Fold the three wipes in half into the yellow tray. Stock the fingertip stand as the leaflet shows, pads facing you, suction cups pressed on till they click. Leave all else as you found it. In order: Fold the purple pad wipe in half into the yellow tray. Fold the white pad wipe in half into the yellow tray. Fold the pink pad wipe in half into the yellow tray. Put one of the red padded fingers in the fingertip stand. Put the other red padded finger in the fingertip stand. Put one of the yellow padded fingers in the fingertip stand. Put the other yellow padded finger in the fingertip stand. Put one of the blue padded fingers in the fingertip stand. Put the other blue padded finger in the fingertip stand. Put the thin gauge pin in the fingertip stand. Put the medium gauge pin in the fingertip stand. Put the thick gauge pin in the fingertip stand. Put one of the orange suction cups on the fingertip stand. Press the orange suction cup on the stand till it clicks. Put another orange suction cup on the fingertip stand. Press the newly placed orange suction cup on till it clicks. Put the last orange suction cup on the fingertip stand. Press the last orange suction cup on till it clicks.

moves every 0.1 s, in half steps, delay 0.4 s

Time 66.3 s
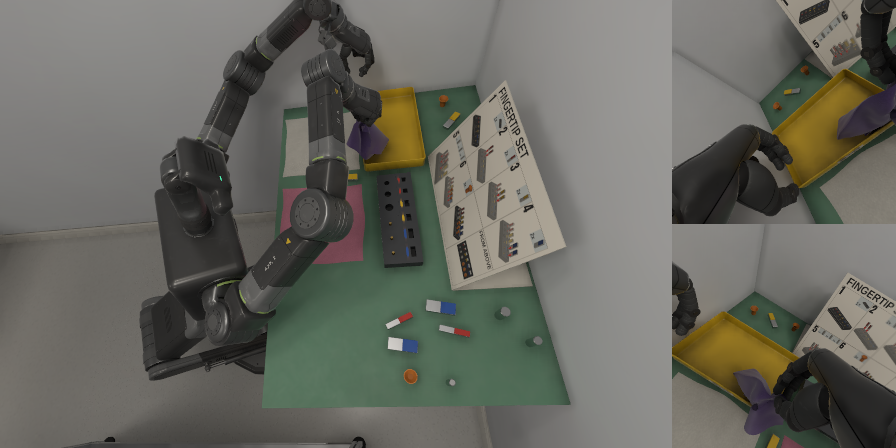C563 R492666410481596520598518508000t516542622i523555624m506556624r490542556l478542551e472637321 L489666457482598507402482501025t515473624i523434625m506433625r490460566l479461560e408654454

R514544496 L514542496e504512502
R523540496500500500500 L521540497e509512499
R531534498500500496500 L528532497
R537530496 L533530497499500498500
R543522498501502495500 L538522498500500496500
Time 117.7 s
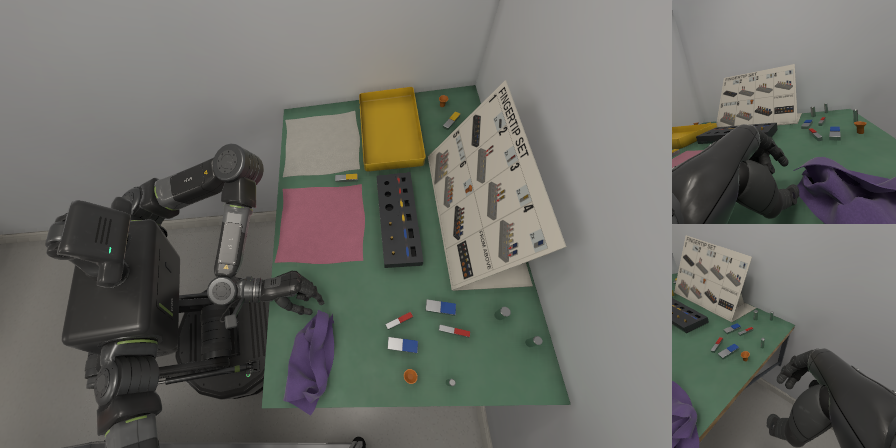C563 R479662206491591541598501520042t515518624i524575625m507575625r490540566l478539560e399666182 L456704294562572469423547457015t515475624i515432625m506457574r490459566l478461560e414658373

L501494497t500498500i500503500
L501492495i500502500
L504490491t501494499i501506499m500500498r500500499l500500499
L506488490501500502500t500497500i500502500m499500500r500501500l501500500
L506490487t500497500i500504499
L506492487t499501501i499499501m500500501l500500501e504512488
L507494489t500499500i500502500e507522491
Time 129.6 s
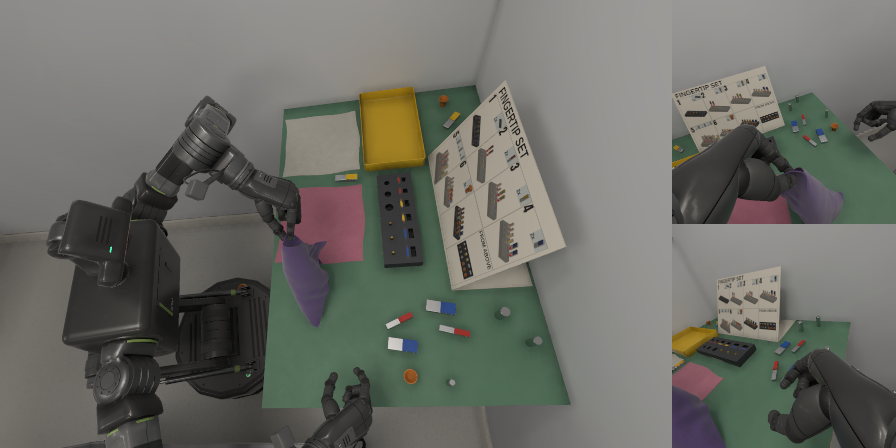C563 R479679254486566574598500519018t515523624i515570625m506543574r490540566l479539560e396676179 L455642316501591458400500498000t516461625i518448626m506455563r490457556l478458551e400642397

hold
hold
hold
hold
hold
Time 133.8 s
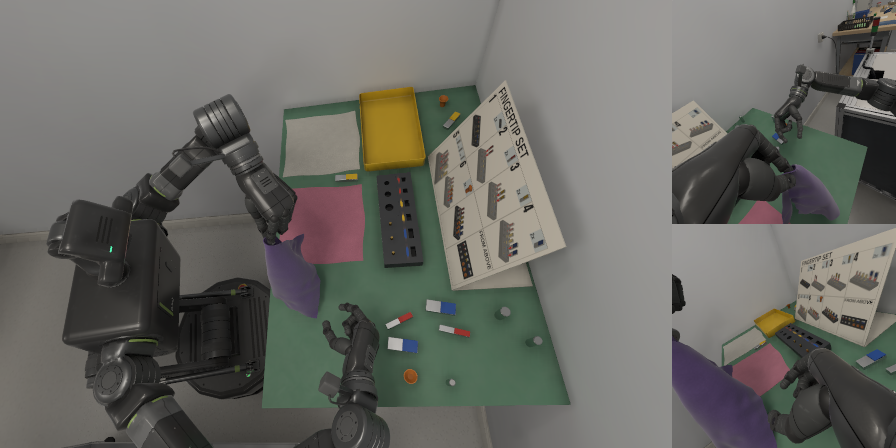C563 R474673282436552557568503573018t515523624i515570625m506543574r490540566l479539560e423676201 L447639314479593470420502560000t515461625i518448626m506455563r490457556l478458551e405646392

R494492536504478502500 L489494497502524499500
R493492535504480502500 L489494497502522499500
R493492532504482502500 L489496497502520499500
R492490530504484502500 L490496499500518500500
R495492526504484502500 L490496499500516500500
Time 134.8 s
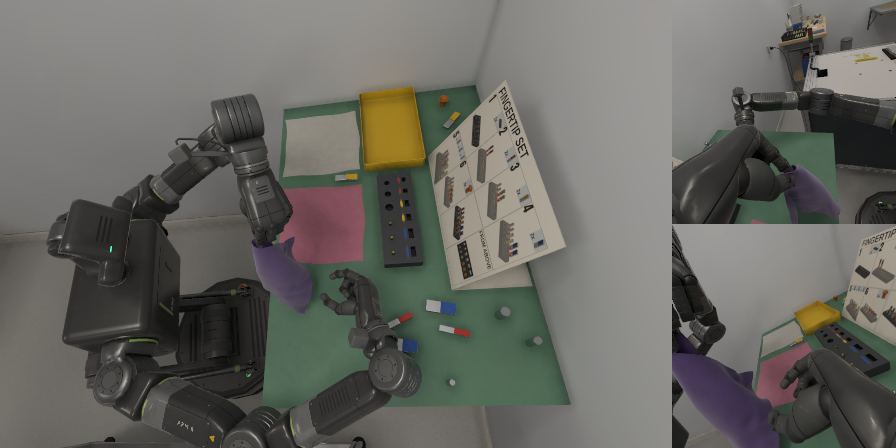C563 R472670297417544536540501592018t515523624i515570625m506543574r490540566l479539560e436675226 L443637312470594481448500585000t515460625i518448626m506455563r490457556l478458551e408646384

R495496508500496500500
hold
hold
hold
L498500501
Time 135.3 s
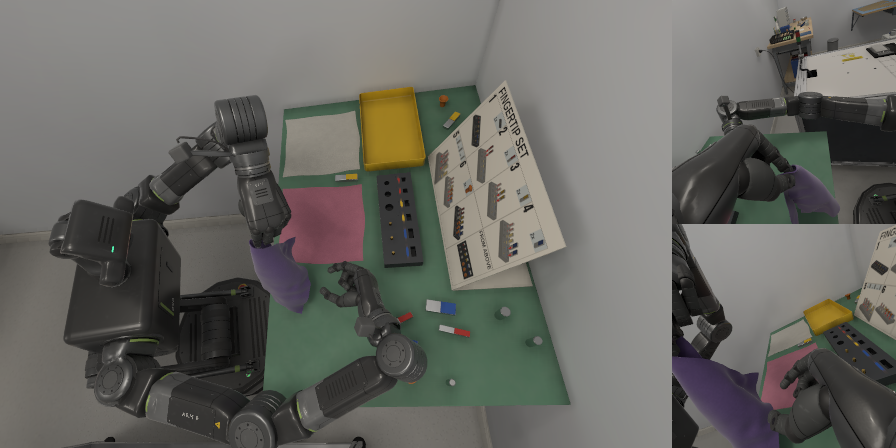C563 R472669300414542530533499594018t515523624i515570625m506543574r490540566l479539560e438675233 L442637312470594484455500589000t515460625i518448626m506455563r490457556l478458551e408645382

hold
hold
hold
hold
hold
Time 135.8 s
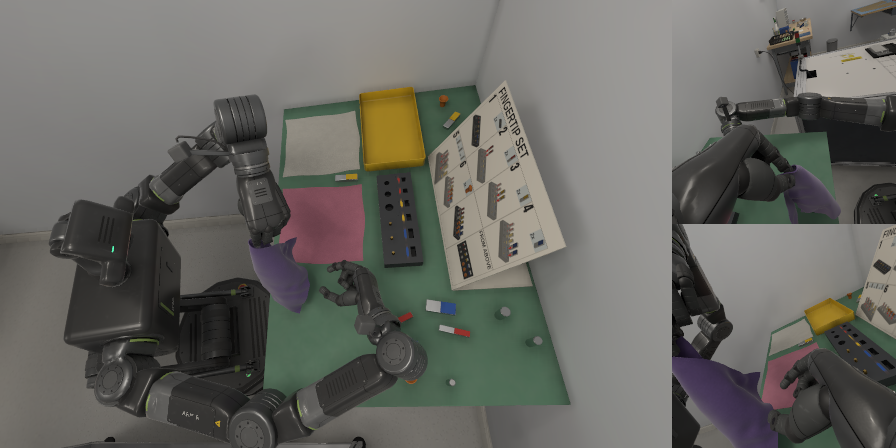C563 R471669300414542530533500594018t515523624i515570625m506543574r490540566l479539560e438674233 L442637312470594484455501589000t515460625i518448626m506455563r490457556l478458551e408645382

hold
R497492502 L493490504502502499500
R494486501 L490482503502502496500
R492480502 L486472504503504493500
R491478501 L484470505503504493500e485470495
R491476501 L485468506505504492500e481464495
R491476501 L486470508505502492500e482468497
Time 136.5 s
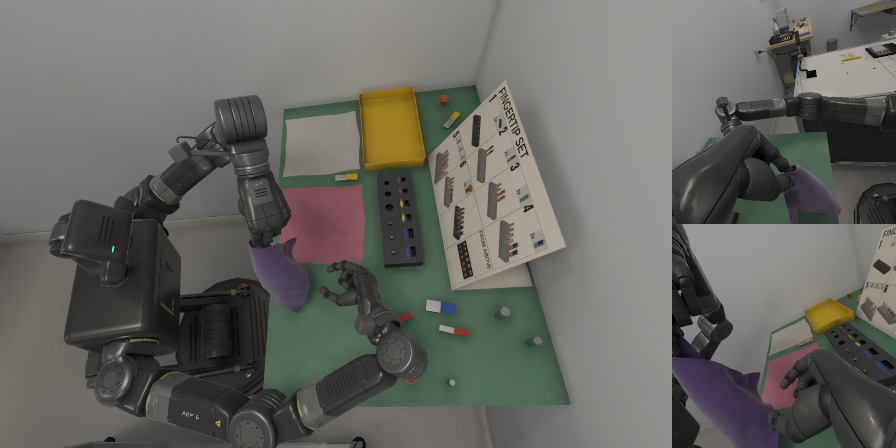C563 R471669300414542530533500594018t515523624i515570625m506543574r490540566l479539560e438674233 L442637312470594485455500589000t515460625i518448626m506455563r490457556l478458551e407645382

R492478502 L486472508502502492500e490478494
R492480502 L487472505503504493500e488482491
R492482502 L490476506501504495500
R491482501 L489476504501502495500
R493486500 L489482504502502496500
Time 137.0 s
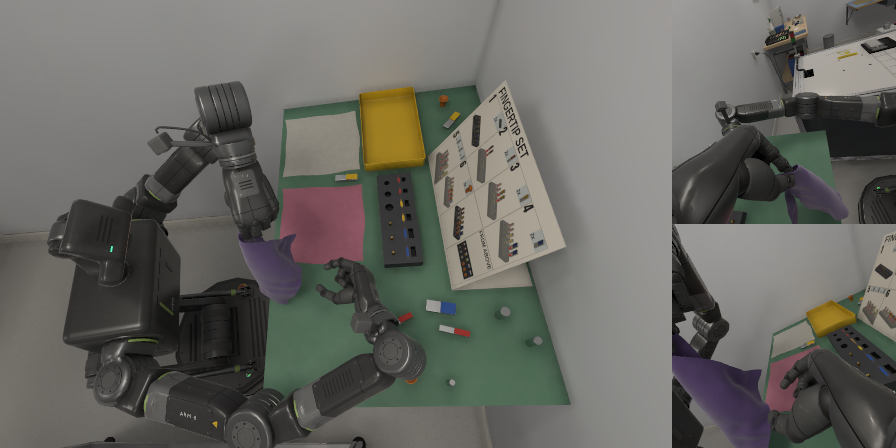C563 R470664300414542530533500594018t515523624i515570625m506543574r490540566l479539560e438672233 L439630313475596489458500591000t515460625i518448626m506455563r490457556l478458551e404638380

R494488501 L490482503502502496500
R497490502 L492486502502502496500
R497490502 L494488501
hold
L495496503
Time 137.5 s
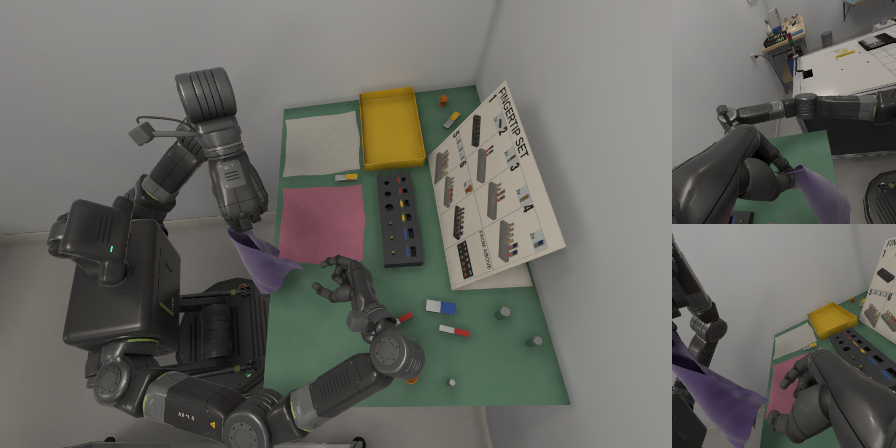C563 R469660300414542530533500594018t515523624i515570625m506543574r490540566l479539560e438670233 L437625314479597491460500592000t514460625i518448626m506455563r490457556l478458551e402634379

hold
hold
hold
hold
hold
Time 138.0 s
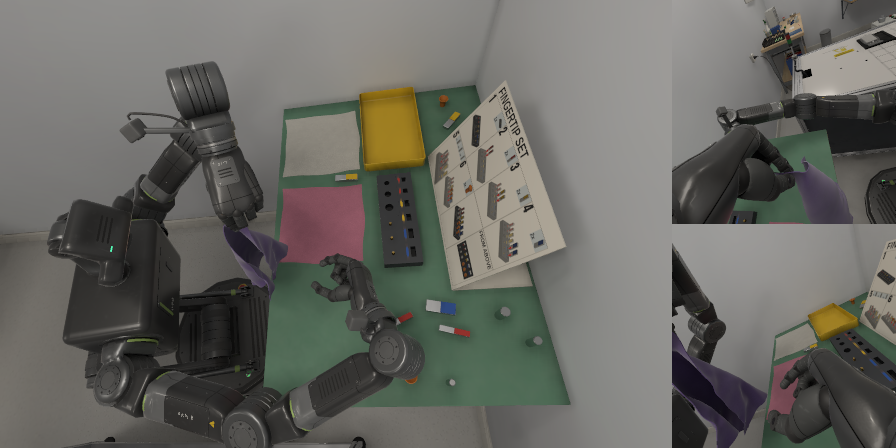C563 R469659300414542530533500594018t515523624i515570625m506543574r490540566l479539560e438669234 L437623314481598492461500592000t514460625i518448626m506455563r490457556l478458551e401632378

hold
hold
hold
hold
hold
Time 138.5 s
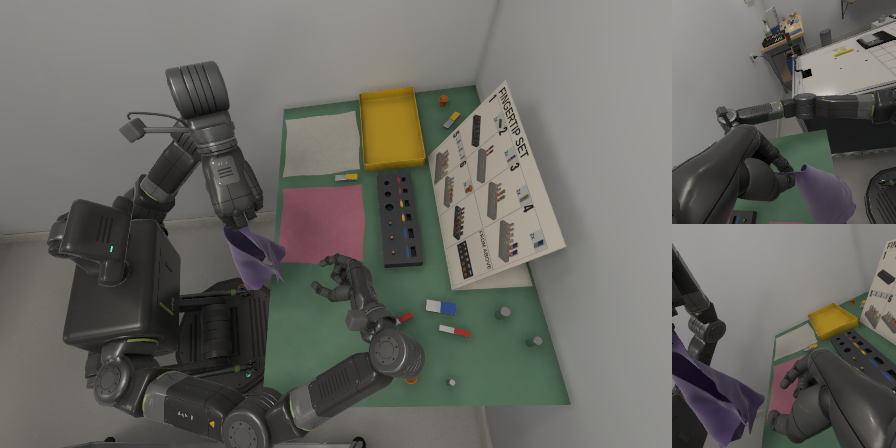C563 R469659300414542530533500594018t515523624i515570625m506543574r490540566l479539560e438669234 L437623314481598492461500592000t514460625i518448626m506455563r490457556l478458551e401632378

hold
hold
hold
hold
hold
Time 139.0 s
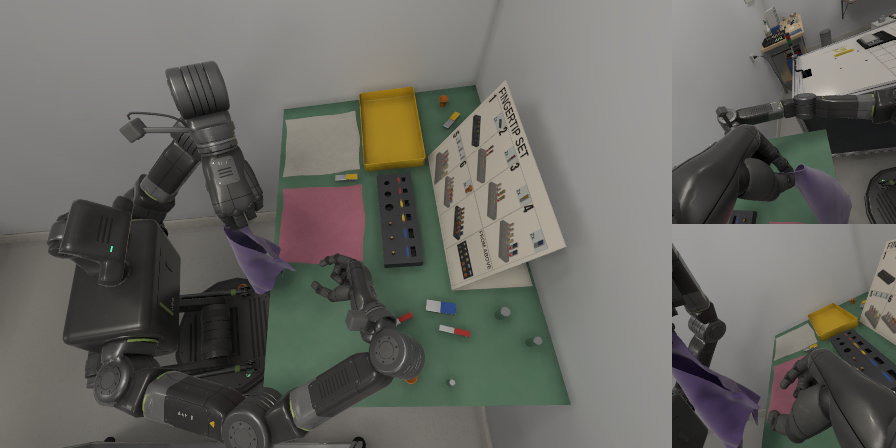C563 R469659300414542530533500594018t515523624i515570625m506543574r490540566l479539560e438669234 L437623314481598492461500592000t514460625i518448626m506455563r490457556l478458551e401632378

hold
hold
hold
hold
hold
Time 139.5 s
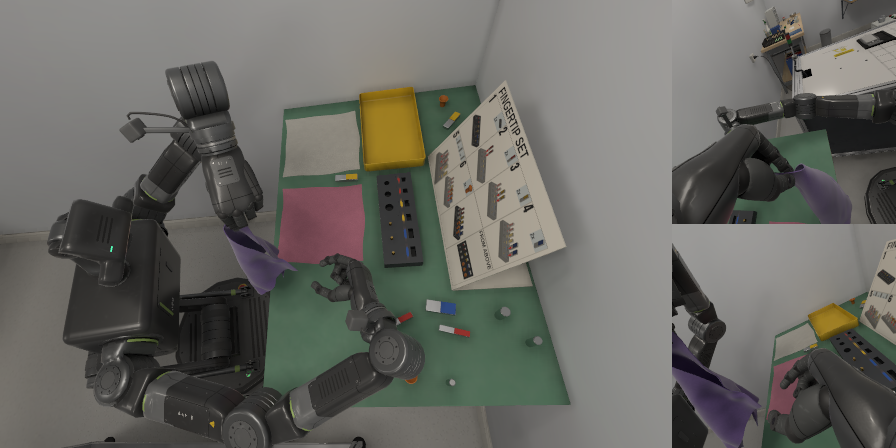C563 R469659300414542530533500594018t515523624i515570625m506543574r490540566l479539560e438669234 L437623314481598492461500592000t514460625i518448626m506455563r490457556l478458551e401632378

hold
hold
hold
hold
hold
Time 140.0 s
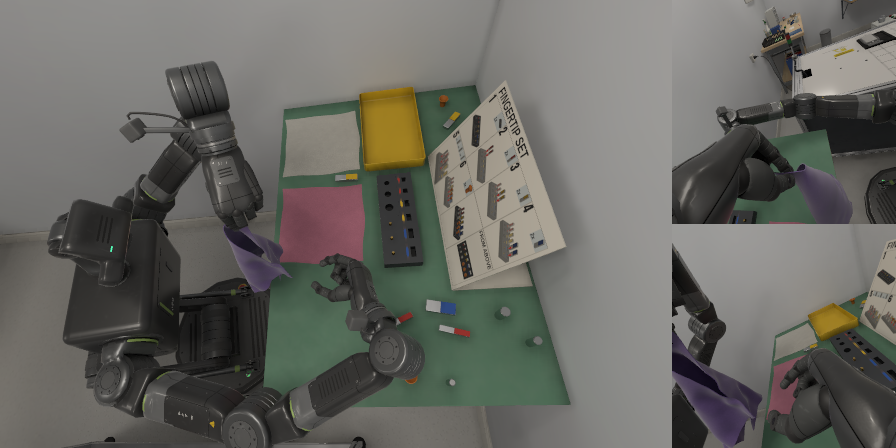C563 R469659300414542530533500594018t515523624i515570625m506543574r490540566l479539560e438669234 L437623314481598492461500592000t514460625i518448626m506455563r490457556l478458551e401632378

hold
hold
hold
hold
hold
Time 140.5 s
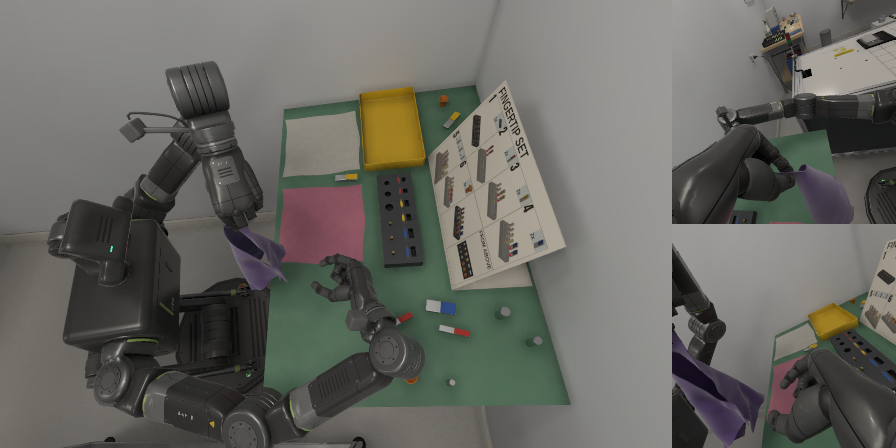C563 R469659300414542530533500594018t515523624i515570625m506543574r490540566l479539560e438669234 L437623314481598492461500592000t514460625i518448626m506455563r490457556l478458551e401632378

hold
hold
hold
hold
hold
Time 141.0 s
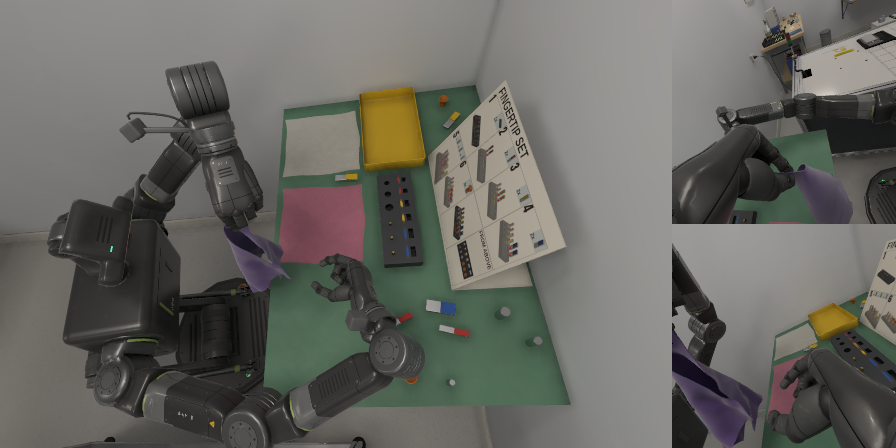C563 R469659300414542530533500594018t515523624i515570625m506543574r490540566l479539560e438669234 L437623314481598492461500592000t514460625i518448626m506455563r490457556l478458551e401632378

hold
hold
hold
R489502502
R481508504
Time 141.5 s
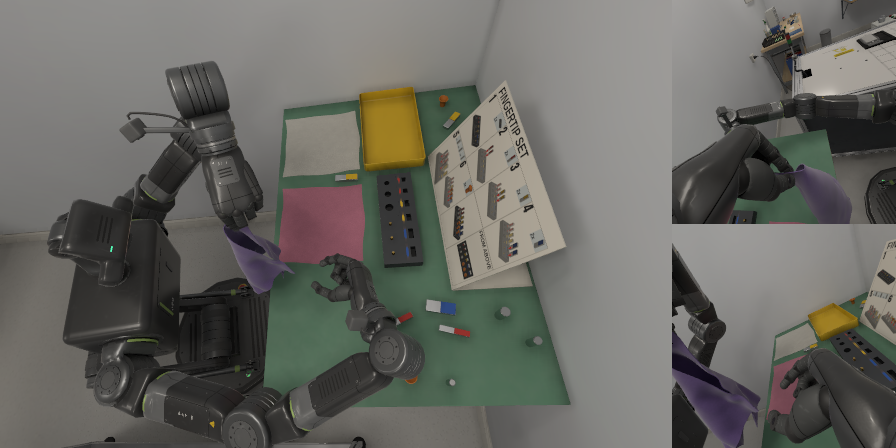C563 R469659300414542530533500594018t515523624i515570625m506543574r490540566l479539560e438669234 L437623314481598492461500592000t514460625i518448626m506455563r490457556l478458551e401632378

R477514504
R474516506
R471518506e496532477
R467518508
R467520508
R467516508
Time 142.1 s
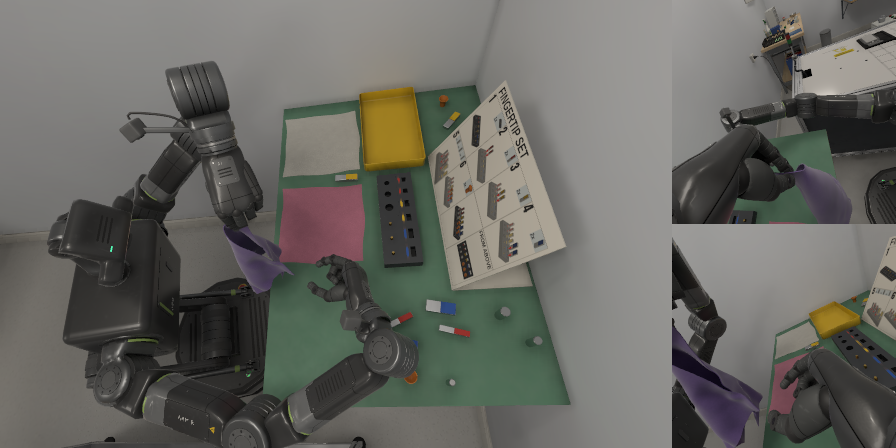C563 R466661301414542530533500594018t515523624i515570625m506543574r490540566l479539560e437671231 L437623314481598492461500592000t514460625i518448626m506455563r490457556l478458551e401632378

R467514508
R469508511
R470502513e497520495
R473496514e500520500
R475494513
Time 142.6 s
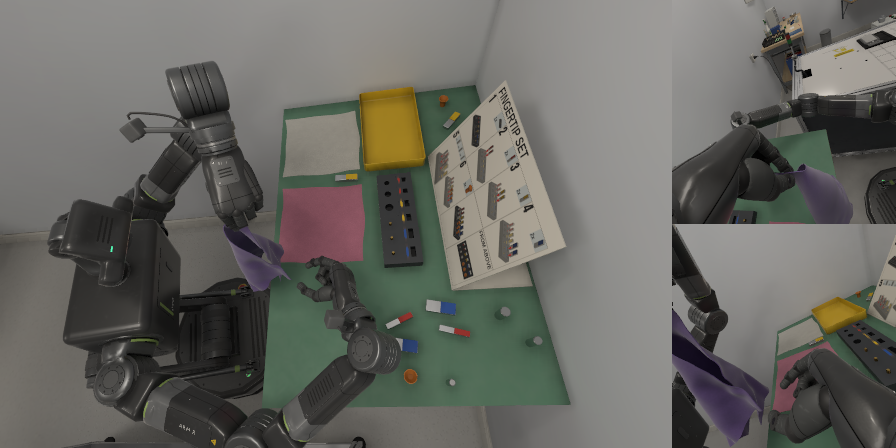C563 R459666302414542530533500594018t515523624i515570625m506543574r490540566l479539560e435678224 L437623314481598492461500592000t514460625i518448626m506455563r490457556l478458551e401632378

R478496511
R483494510
R485494509
R486496508
R488496507
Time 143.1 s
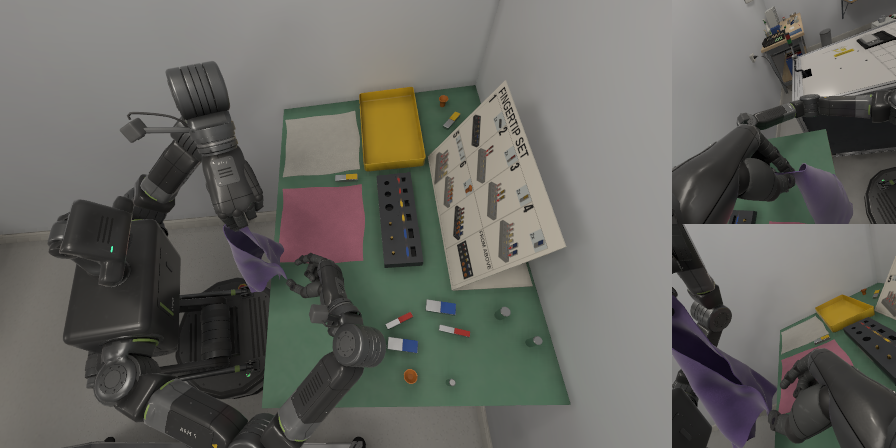C563 R453667305414542530533500594018t515523624i515570625m506543574r490540566l479539560e435682222 L437623314480598492461500592000t514460625i518448626m506455563r490457556l478458551e401632378

hold
hold
hold
hold
Rt500504500i500496500
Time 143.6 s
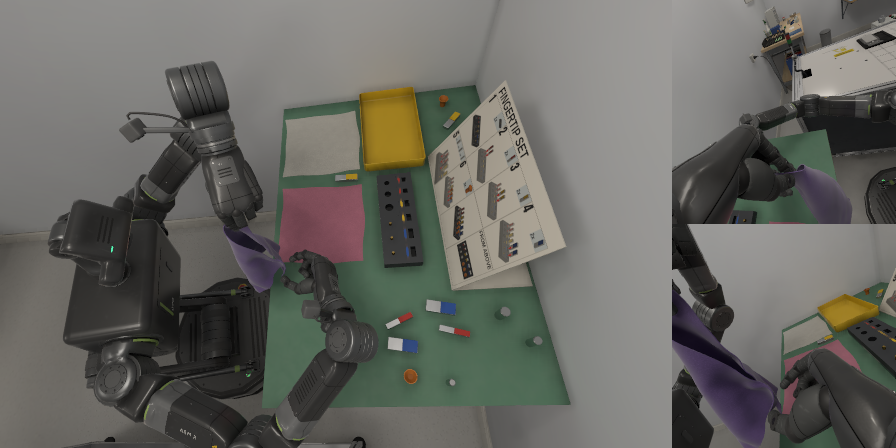C563 R450666306414542530533500594018t515523624i515570625m506543574r490540566l479539560e434682221 L437623314481598492461500592000t514460625i518448626m506455563r490457556l478458551e401632378

hold
Rt500504500i500496500
Rt500504500i500496500
Ri500496500
Rt500503500i500496500
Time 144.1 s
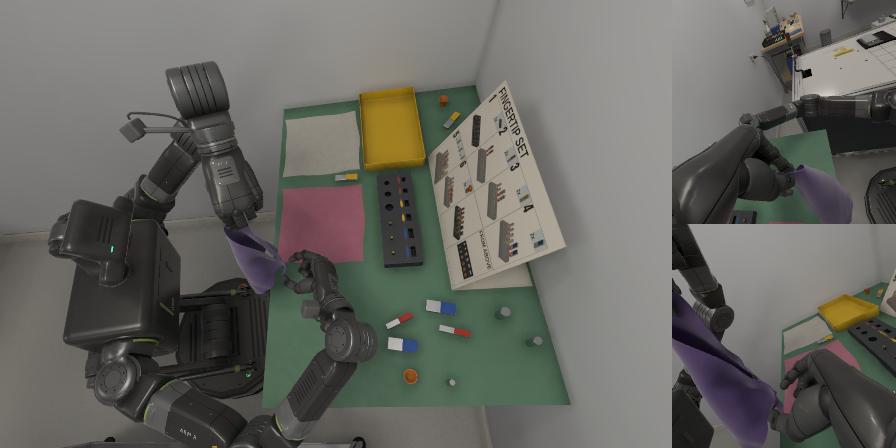C563 R450666306414542530533500594015t515525624i515568625m506543574r490540566l479539560e434682221 L437623314481598492461500592000t514460625i518448626m506455563r490457556l478458551e401632378

Rt499503500i500495500
Rt499503500i500495500
Rt500504500i501495500
Rt500504500i500495500
Rt500504500i500495500
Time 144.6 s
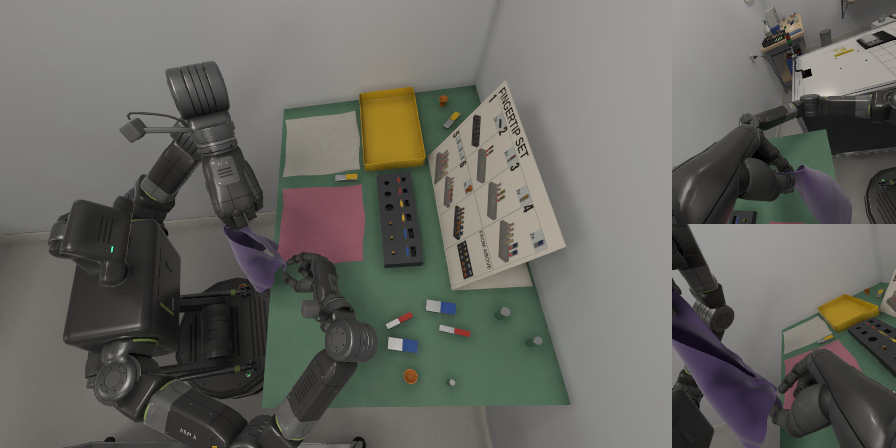C563 R450666306414542530533500594007t515531624i516562625m506543574r490540566l479539560e434682221 L437623314481598492461500592000t514460625i518448626m506455563r490457556l478458551e401632378

Rt500504500i501495500
Rt500504500i501494499
Rt500504500i501495499
Rt500504500i501496499
Rt500505500i500496499
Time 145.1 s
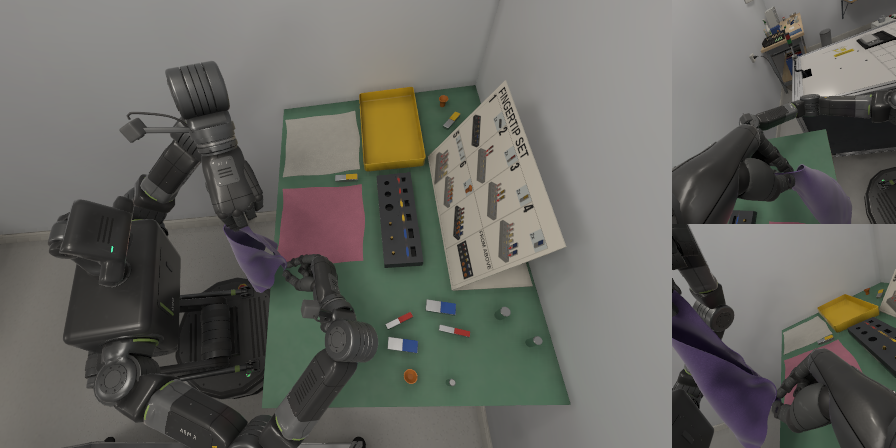C563 R450666306414542530533500594000t515536624i516554626m506543574r490540566l479539560e434682221 L437623314481598492461500592000t514460625i518448626m506455563r490457556l478458551e401632378

Rt500506500
Rt500507500
Rt500507499i500499500
Rt501509497i501492497m500500499l500500499
Rt502515495i503486495m500500497r500500497l500500497
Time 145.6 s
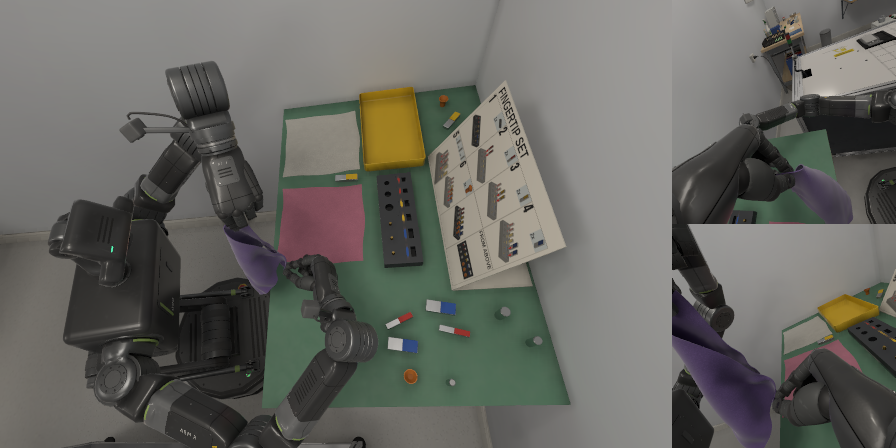C563 R450666306414542530533500594000t515540625i517551626m506543574r490540566l479539560e434682221 L437623314481598492461500592000t514460625i518448626m506455563r490457556l478458551e401632378

Rt502518493i503483493
Rt502520494i502484493m500500497r500500497l501500497
Rt502519494i501484493m500500497r500500497l501500498
Rm500500497r500500497l501500498
Rm500500497r500500497l500500498
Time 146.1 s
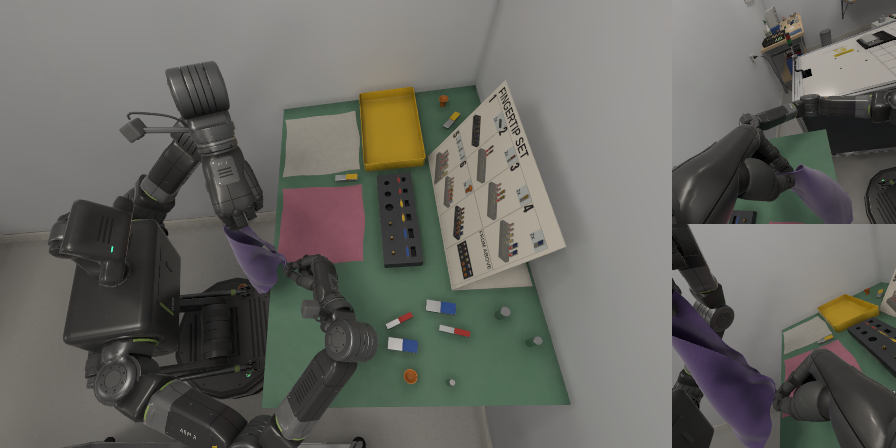C563 R450666306414542530533500594000t514541626i518550625m506543572r490540564l479539558e434682221 L437623314481598492461500592000t514460625i518448626m506455563r490457556l478458551e401632378

Rm500500497r500500497l500500498
Rm500500497l500500498
Rm500500497r500501498l500501498
Rm500500497
Rm500501498l500501499
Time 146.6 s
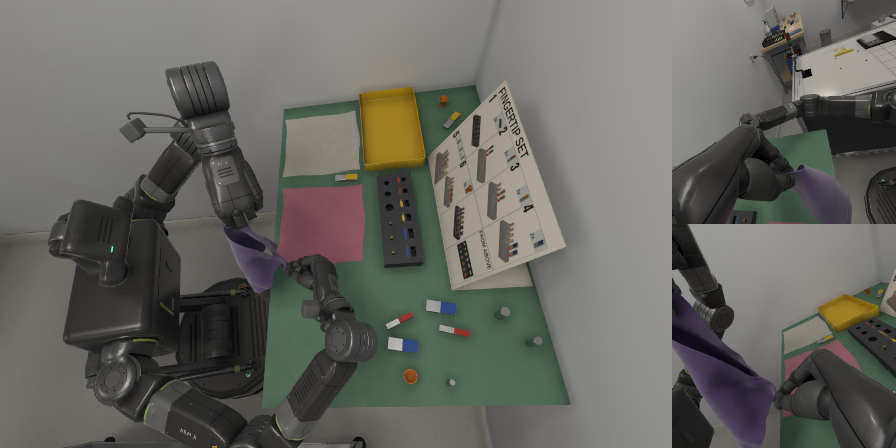C563 R450666306414542530533500594000t513543626i517551626m506544568r490540560l479540554e434682221 L437623314481598492461500592000t514460625i518448626m506455563r490457556l478458551e401632378

Rm500501498r499501499l500501499
hold
Rr500501499l500501499
Rr500502499
hold
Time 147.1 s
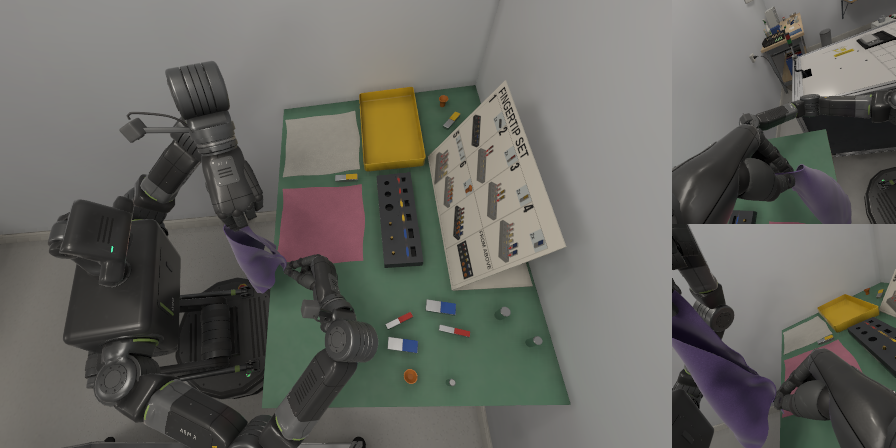C563 R450666306414542530533500594000t513543626i517551626m506544564r490541557l478541552e434682221 L437623314481598492461500592000t514460625i518448626m506455563r490457556l478458551e401632378

hold
hold
hold
hold
hold
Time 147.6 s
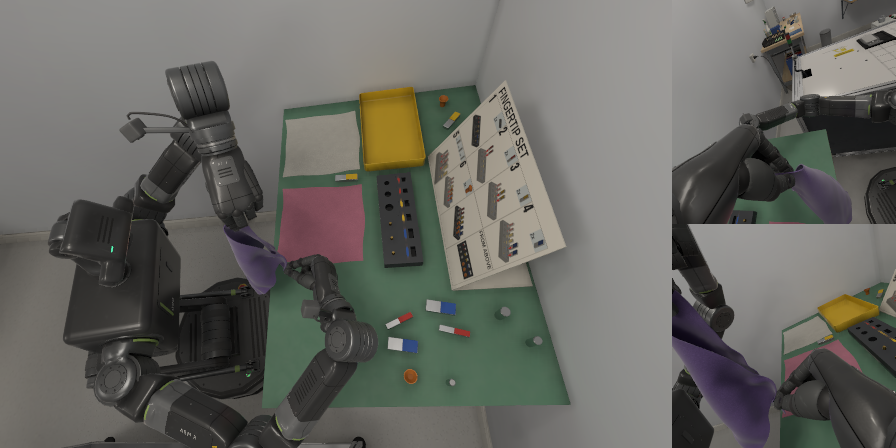C563 R450666306414542530533500594000t513543626i517551626m506545563r490543556l478542551e434682221 L437623314481598492461500592000t514460625i518448626m506455563r490457556l478458551e401632378

R497498499
R502498496t503513496i502488495m500500501r500500501l500499501
R507500491t502495500i500505500m500501503r500500503l500500503
R513500490t502477500i499523501m500499508r500499505l501498506
R513502487t502474499i499527500m500499509r500498505l501498507
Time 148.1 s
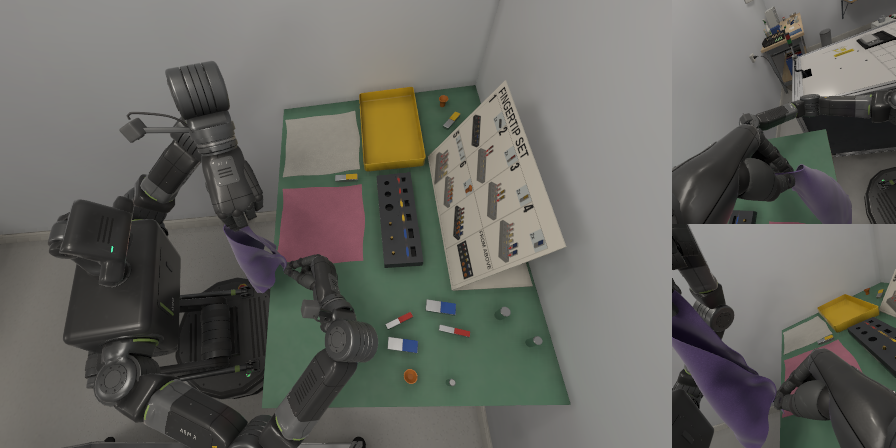C563 R450666306414542530533500594000t513543626i517551626m506545563r490543556l478542551e434682221 L437623314481598492461500592000t514460625i518448626m506455563r490457556l478458551e401632378

R513502487t501477498i499522499
R513502487t500489499m500499503r500500502l500499503
R513500487m500500502r500500502
R512500488r500500502
R510500489r500500502
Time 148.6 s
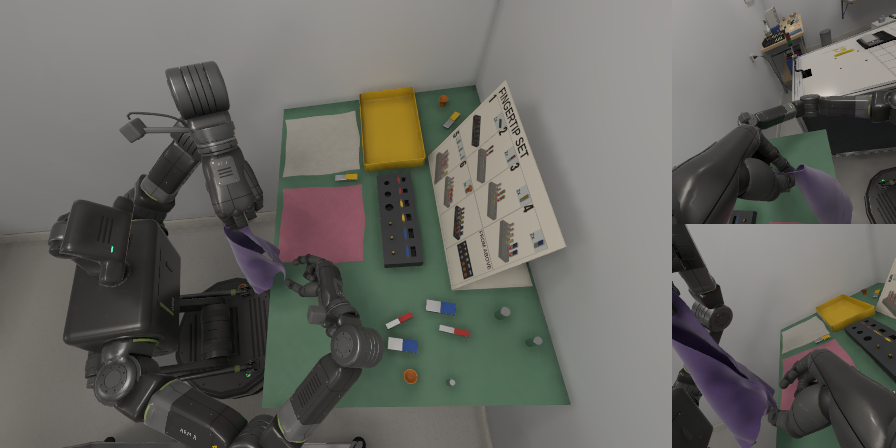C563 R453667304414542530533500594023t515521625i516575626m506544572r490541562l479540558e434682221 L437623314481598492461500592000t514460625i518448626m506455563r490457556l478458551e401632378

R509500492r500500502
R508500493
R506498494r500499501
R504498495
R502498496
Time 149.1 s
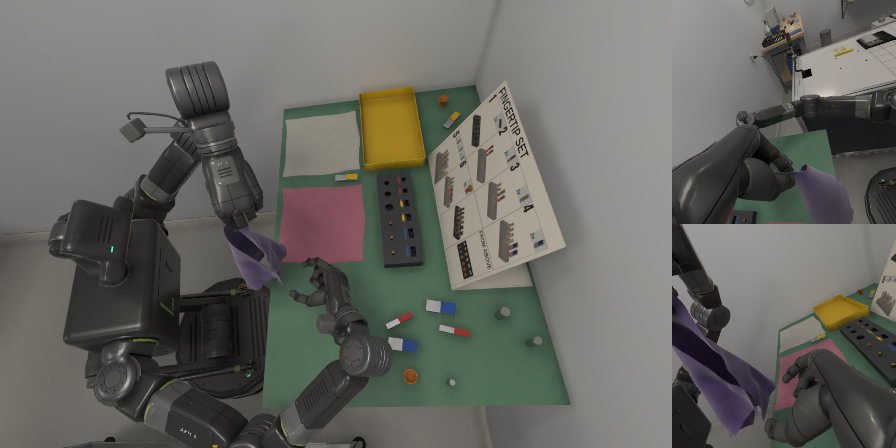C563 R457667300414542530533500594034t515514625i515581625m506544574r490541565l478539560e434682221 L437623314481598492461500592000t514460625i518448626m506455563r490457556l478458551e401632378

hold
hold
hold
hold
hold
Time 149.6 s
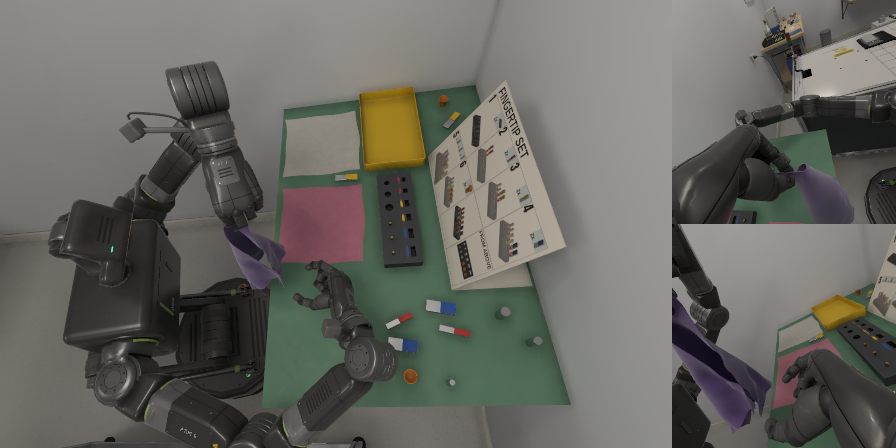C563 R459668299414542530533500594034t515514625i515581625m506544574r490540566l478539560e435682222 L437623314481598492461500592000t514460625i518448626m506455563r490457556l478458551e401632378

hold
hold
R498498501
hold
hold
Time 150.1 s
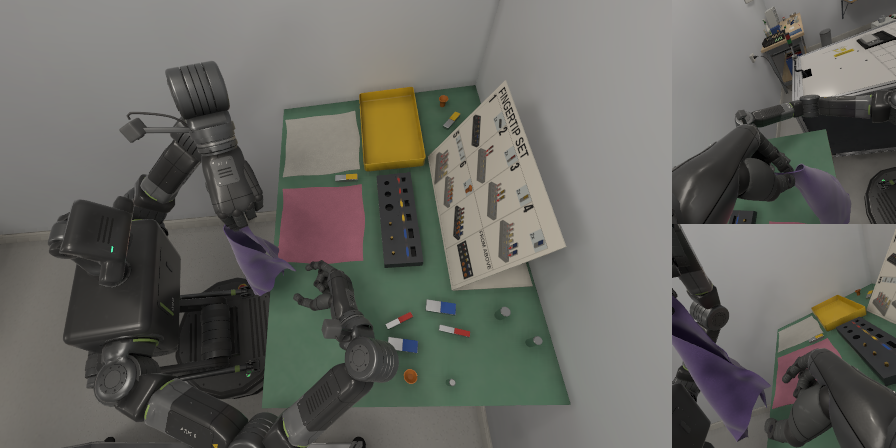C563 R459668299414542530533500594034t515514625i515581625m506544574r490540566l478539560e435682222 L437623314481598492461500592000t514460625i518448626m506455563r490457556l478458551e401632378

hold
hold
hold
hold
hold
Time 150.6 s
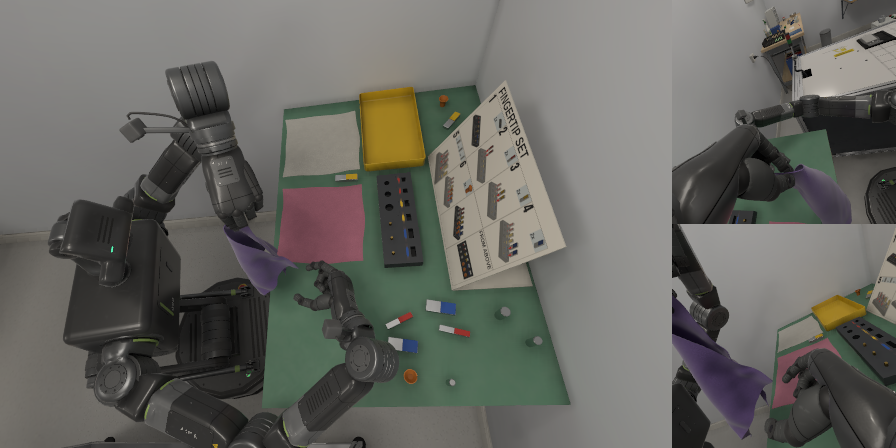C563 R459668299414542530533500594034t515514625i515581625m506544574r490540566l478539560e435682222 L437623314481598492461500592000t514460625i518448626m506455563r490457556l478458551e401632378

R492496507
R487496510
R482496513
R480494514
R480494517
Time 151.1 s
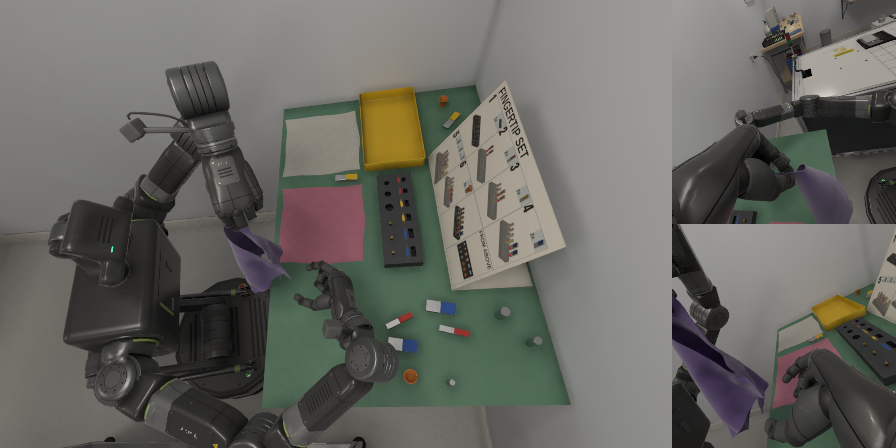C563 R459668299414542530533500594034t515514625i515581625m506544574r490540566l478539560e435682222 L437623314481598492461500592000t514460625i518448626m506455563r490457556l478458551e401632378

R480494517e498496497
R480494514
R482494513
R484494512
R486496511
